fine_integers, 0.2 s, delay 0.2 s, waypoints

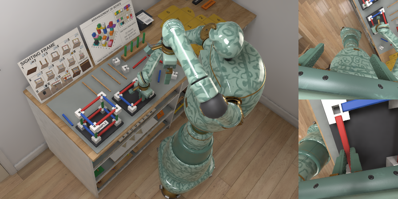R 372 -145 65, 0 0 -100, 71 -71 0, 11. L 326 123 674, 0 0 -100, 0 -100 0, 110. Base. Camera 508 889 1612, -10 -55 -83, -100 5 9
37206,-14506,6538,-28998,-12023,-34,1081,32565,12309,67415,31404,16,-72,11000,0,0,0

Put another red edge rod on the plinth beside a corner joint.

37197,-14586,6815,-29003,-12066,-41,2781,32587,12277,67440,31402,28,-23,11000,-22,-27,4
